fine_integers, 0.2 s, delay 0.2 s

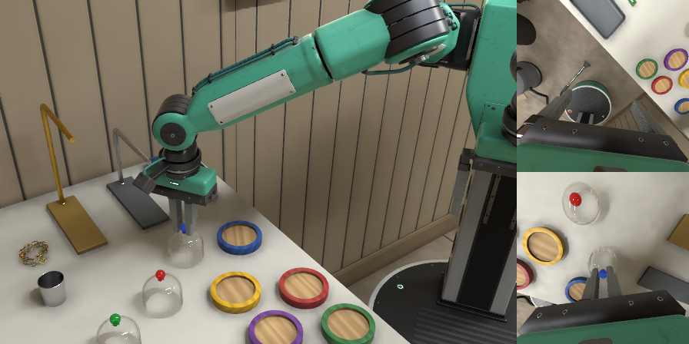R 560 -579 74, 0 -1 -100, 1 -100 1, 14. L 571 -85 249, 0 0 -100, 0 -100 0, 110. Camera 1262 -183 710, -79 -29 -55, -36 93 2
55965,-57902,7398,31326,89,30,1417,57137,-8501,24880,-31392,-25,24,11000

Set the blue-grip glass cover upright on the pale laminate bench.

56027,-57904,7015,31324,89,41,0,57165,-8502,24845,-31399,-26,15,11000
